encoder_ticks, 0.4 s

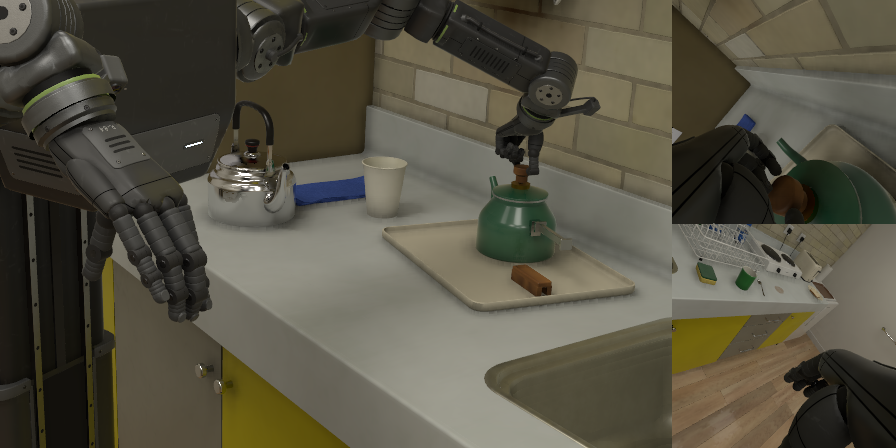R joints 24 90 -3 119 -98 76 -150, 446 -386 337, 0 0 -100, 100 0 0, 81, tips 13 -10 103, 18 89 104, 3 90 105, -11 90 102, -24 88 86. L joints -19 98 -14 65 78 -81 121, 263 745 143, 0 0 -100, 77 -64 0, 21, tips 14 -16 91, 14 -63 91, 6 -37 62, -8 -33 55, -18 -33 50. Torso joints 848. Base. Camera 946 -929 626, -50 80 -31, 84 54 4
2320,3067,2016,3406,930,2917,346,81,13,-10,103,18,89,104,3,90,105,-11,90,102,-24,88,86,1829,3168,1892,2786,2937,1129,3423,21,14,-16,91,14,-63,91,6,-37,62,-8,-33,55,-18,-33,50,848,0,0,2048

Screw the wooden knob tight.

2332,3066,2005,3405,930,2919,345,81,13,-10,103,18,89,104,3,90,105,-11,90,102,-24,88,86,1535,3230,2078,2685,3096,1121,3477,14,14,-21,90,14,-58,91,6,-37,62,-8,-34,55,-18,-33,49,848,0,0,2048
